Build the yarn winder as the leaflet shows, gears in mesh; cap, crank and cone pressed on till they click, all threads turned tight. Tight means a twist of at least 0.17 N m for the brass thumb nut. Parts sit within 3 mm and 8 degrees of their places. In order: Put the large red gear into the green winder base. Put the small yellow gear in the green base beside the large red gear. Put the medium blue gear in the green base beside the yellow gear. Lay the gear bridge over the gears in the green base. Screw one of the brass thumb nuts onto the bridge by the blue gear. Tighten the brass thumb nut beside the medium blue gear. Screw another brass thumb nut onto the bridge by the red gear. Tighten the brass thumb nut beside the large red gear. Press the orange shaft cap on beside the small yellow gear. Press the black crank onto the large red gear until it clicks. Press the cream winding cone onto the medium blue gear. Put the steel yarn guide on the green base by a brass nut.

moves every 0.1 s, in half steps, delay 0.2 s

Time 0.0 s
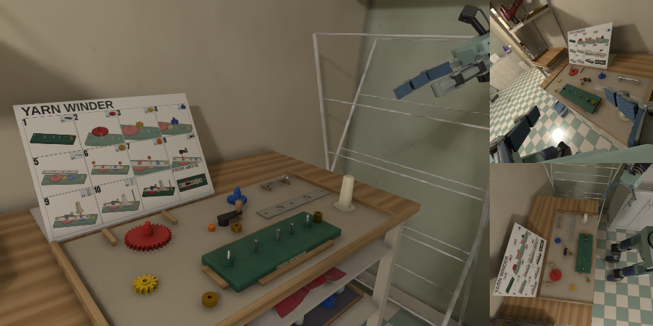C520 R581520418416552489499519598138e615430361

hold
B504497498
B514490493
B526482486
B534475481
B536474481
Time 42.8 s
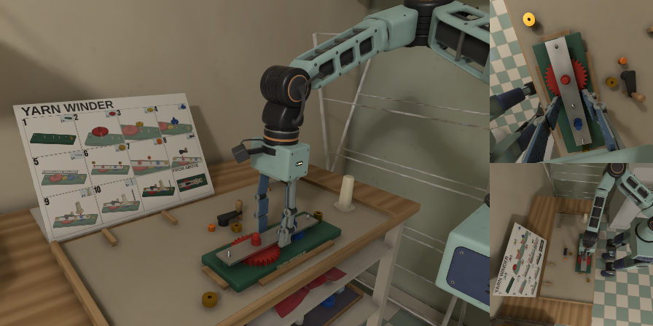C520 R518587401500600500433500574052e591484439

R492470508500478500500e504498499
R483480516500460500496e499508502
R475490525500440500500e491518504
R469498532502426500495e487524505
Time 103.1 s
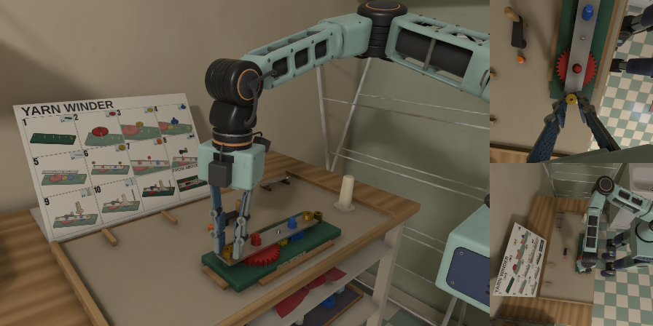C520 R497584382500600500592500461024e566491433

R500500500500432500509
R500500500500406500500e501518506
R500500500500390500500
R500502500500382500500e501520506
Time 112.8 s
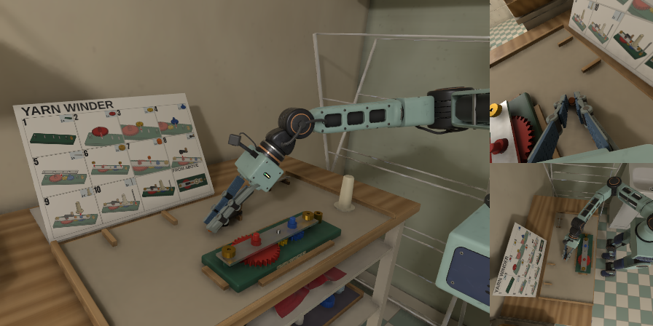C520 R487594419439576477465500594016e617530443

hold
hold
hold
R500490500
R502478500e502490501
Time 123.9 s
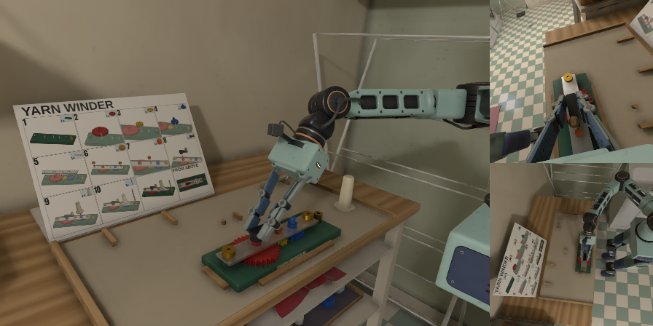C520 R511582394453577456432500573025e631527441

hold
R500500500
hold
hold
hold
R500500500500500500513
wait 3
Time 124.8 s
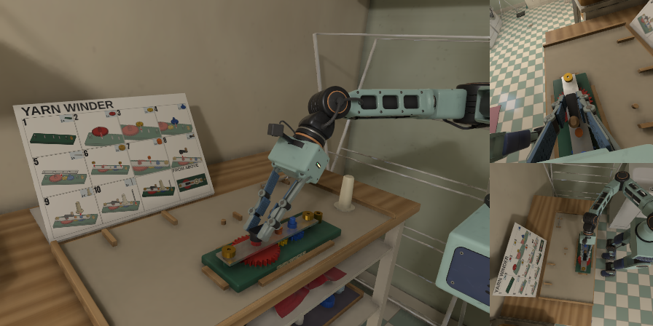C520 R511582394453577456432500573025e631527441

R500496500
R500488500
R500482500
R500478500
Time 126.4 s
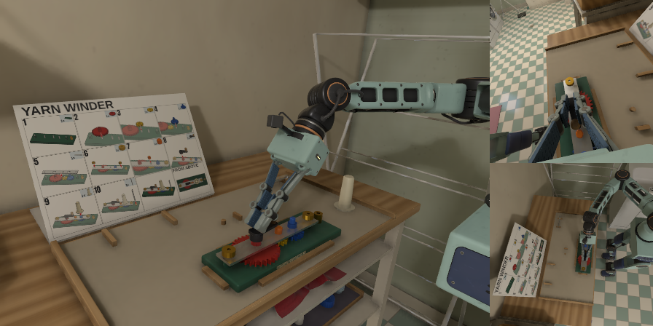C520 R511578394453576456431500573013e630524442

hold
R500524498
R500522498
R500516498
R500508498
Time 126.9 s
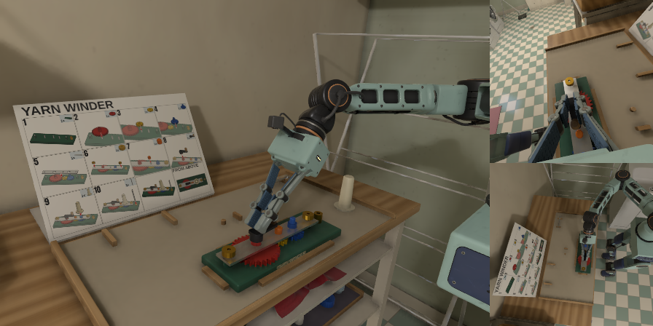C520 R511578394452576456431499573013e630525442

R500502498e494498501
R500498498e496500501
hold
R500498500
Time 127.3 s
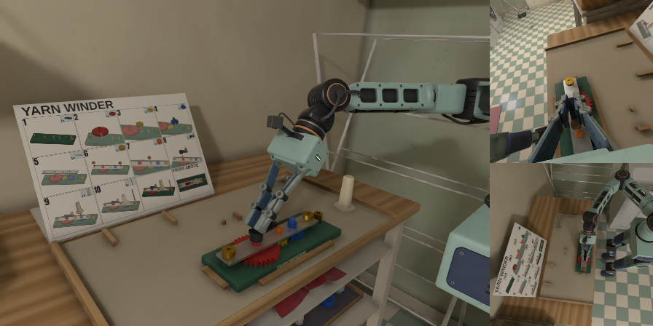C520 R511578394453577456431500573013e630524442

hold
hold
R500486500
R502470501500502500500
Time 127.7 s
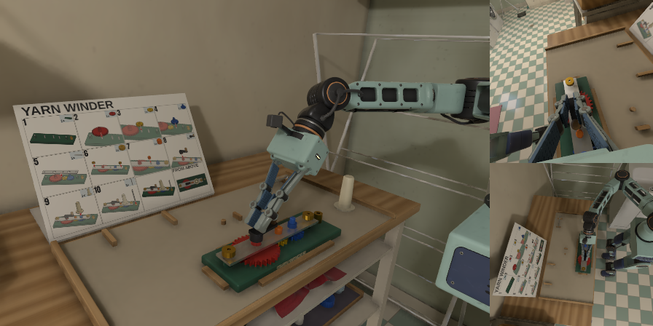C520 R511578394453577456431500573013e630524442

R513454509501506498500
R530448522501512496506
R555462540502522493500e565466478
R578484557504532491511e592472465
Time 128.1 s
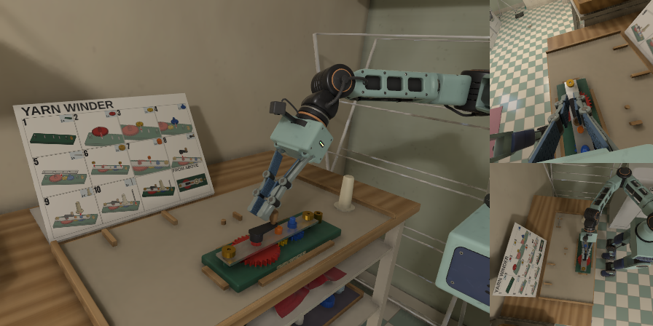C520 R512570395453578458434500575013e631520442

R595496568503540489500e610468446
R600500570502542489507e616472435
R605500575502544491500e614478421
R605502577504546493507e610478409
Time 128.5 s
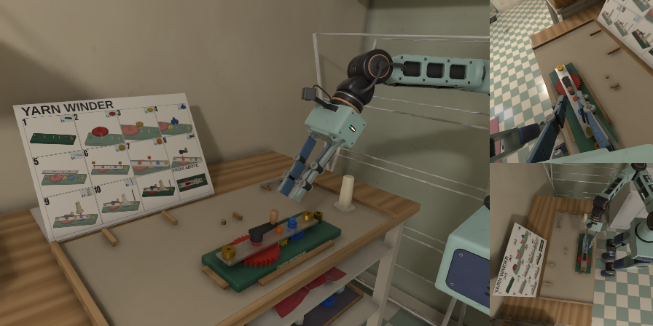C520 R530567408449582473455502589027e650513434

R605504575503544495500e600486402
R603500576503544497506e588496398
R603500576502544501500e577500393
R603502576503546503506e566510391
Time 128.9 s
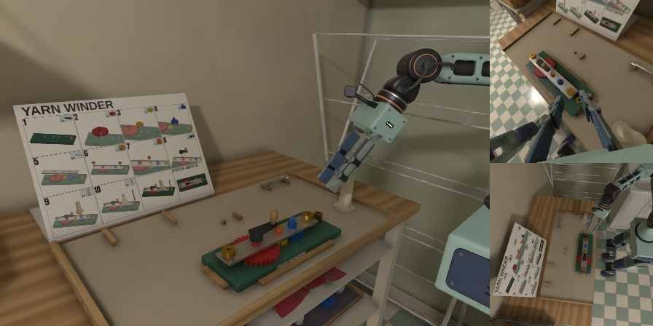C520 R553567425446584493488501599039e674509414

R603500576501546506500e553512395
R595506569501540506503e539514408
R580520557501534506500e526524428
R555536540501524504500
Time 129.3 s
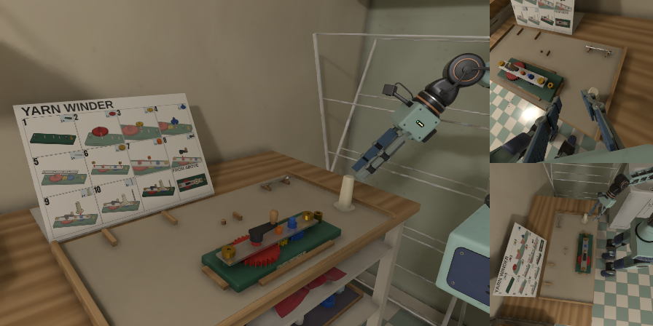C520 R575567441444582513522500598051e689511390

R530554523500514502500
R511560510e502532491
R502550501e501532496
R500532500e501518498
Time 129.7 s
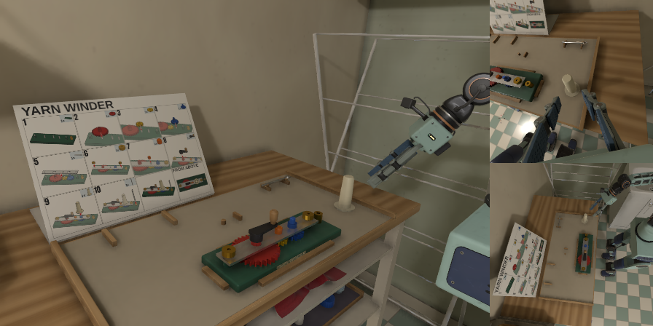C520 R585576448443580521536501593052e693517379

R500514498
hold
R500502500
hold
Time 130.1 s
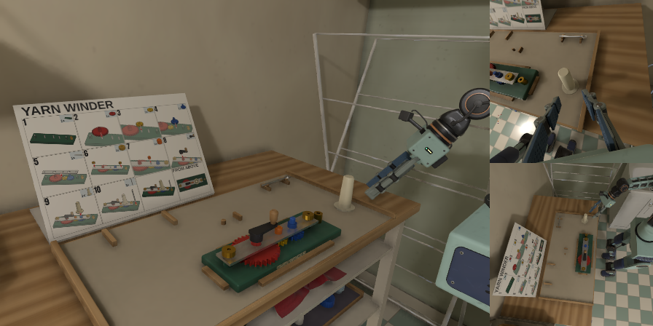C520 R585582449444580522536500593052e693522378

R500500500
hold
R498502500
R493506504
R483512506500500500497
R473518509
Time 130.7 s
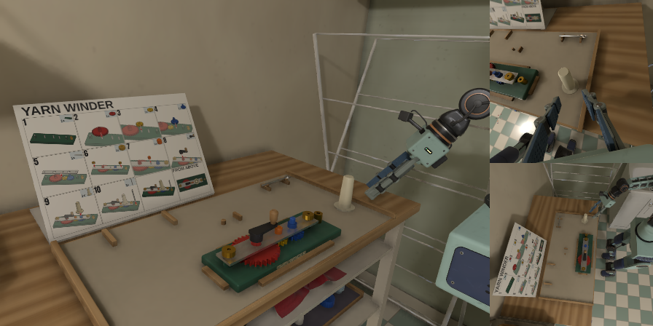C520 R585582449444580521536500593052e693521379

R466524512
R461530516e485526541
R461530516500500500496
R464526513
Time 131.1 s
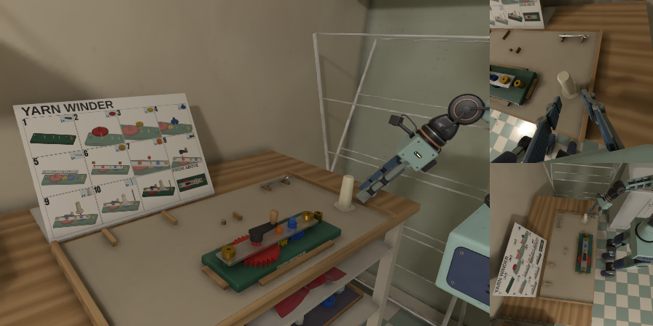C520 R580586451444580521536500593049e691523385

R471522509
R481514507
R491508504502502501500
hold
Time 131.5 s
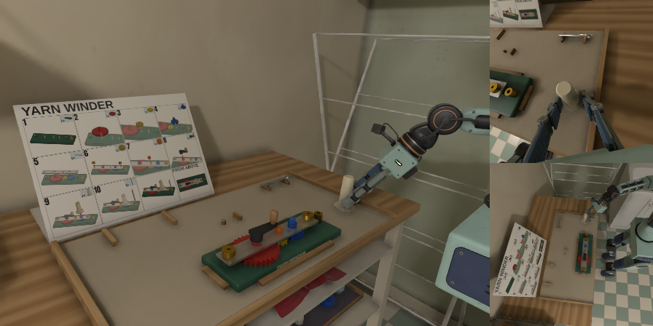C520 R572592453444580521536501593045e687528394

hold
hold
R500500500500500500477
hold
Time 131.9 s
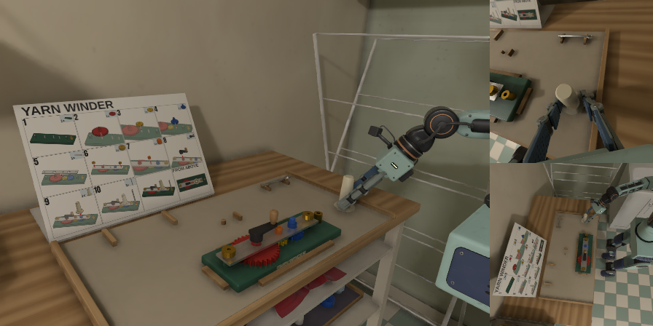C520 R571593454444579522537500593045e686529394

R500502500
hold
hold
hold
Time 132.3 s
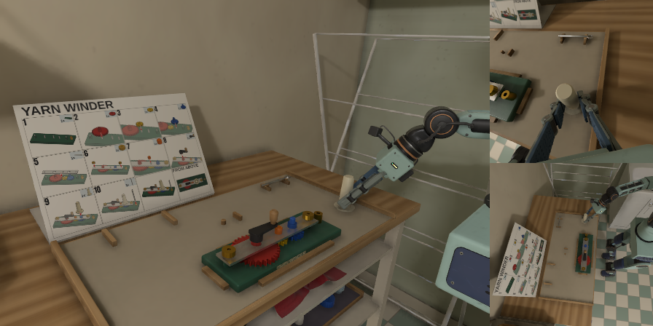C520 R571593454444579522537500593031e686529394

hold
hold
R500492500
R500480500
R500460500e499478504
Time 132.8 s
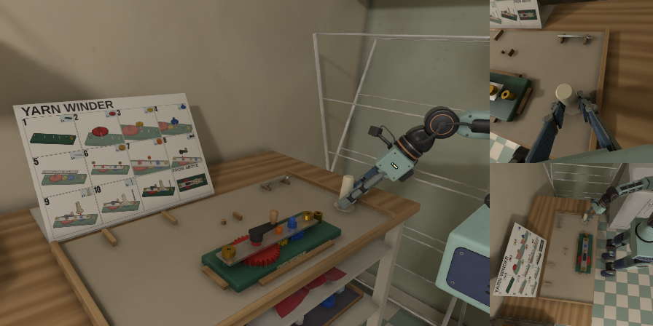C520 R571593454444579522537500593030e686529394

R500444500e502474501
R497436497500496498500e503464505
R489440488500494498500e495464514
R470458470500484498500e489472523
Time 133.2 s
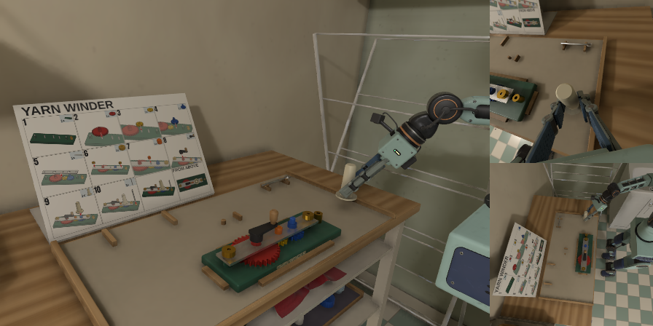C520 R571583454444580522537500593030e687524395

R451476450499474496500e482480537
R432490430499466496500e470490553
R420498417499458496500e456498566
R414500408498454499500e448504572
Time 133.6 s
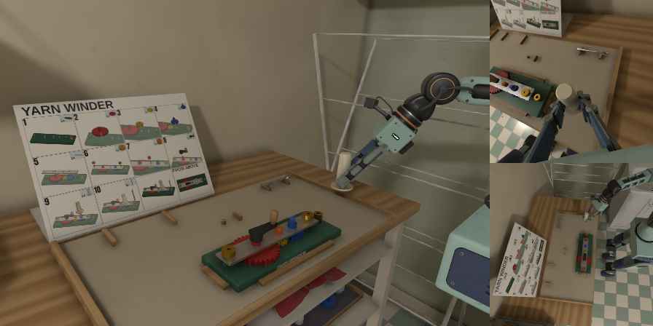C520 R565575447444581515526499597030e685518400

R414500410498454500500e438504575
R415500412499456504500e437512569
R420500415498458507500e431518564
R433500428498464507500e439520552
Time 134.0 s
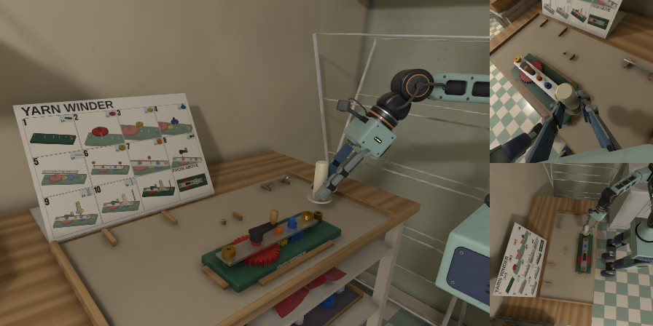C520 R545575426444582494489500599030e673517415

R450500446499474504500e448520539
R470504470499484504500e470514522
R487510489e489512507
R497506497
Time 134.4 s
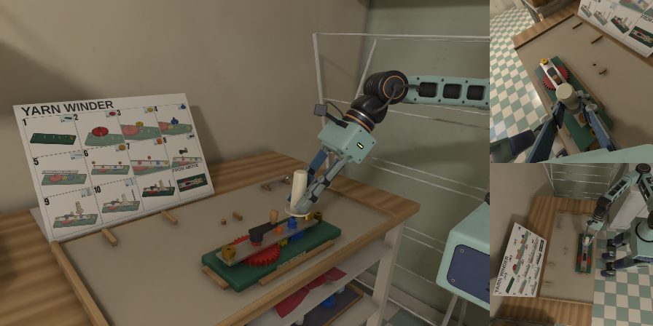C520 R532575412444580480466500594030e660520428

hold
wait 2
R500502502
R498506500
R498508499
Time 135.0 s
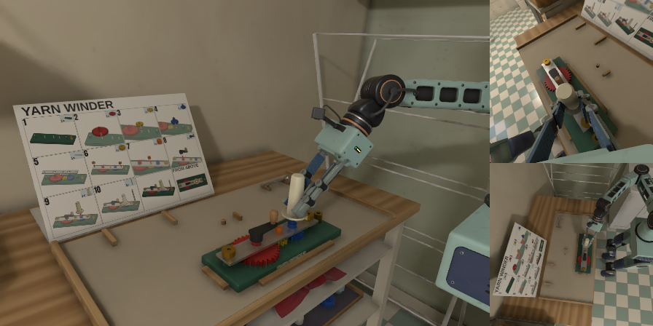C520 R531577411444580479465500594030e658522428

R498508499
R500508500
R500510500
R500512500
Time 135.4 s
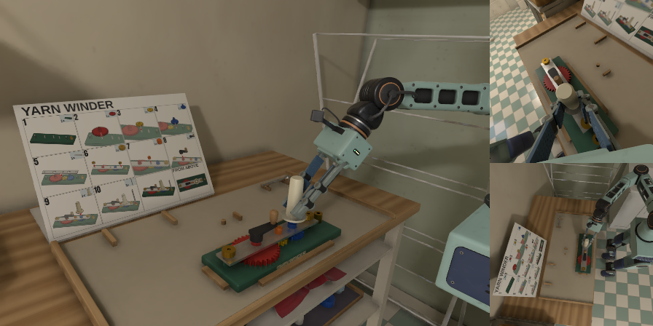C520 R530578411444580479465500594030e658523429

R500512502502500500500
R500510500
R502510500
R500512500
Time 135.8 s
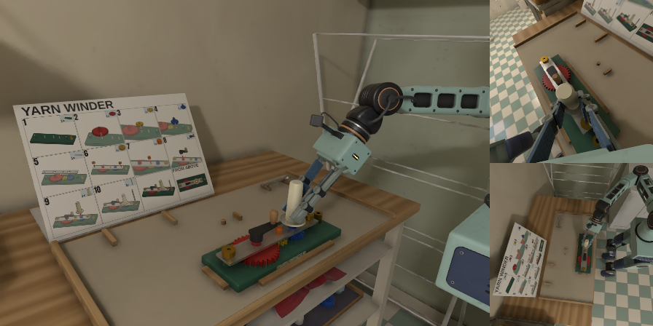C520 R530580411443580479464500593030e658524429

R500516500
R500518500
R500520500
R500520502
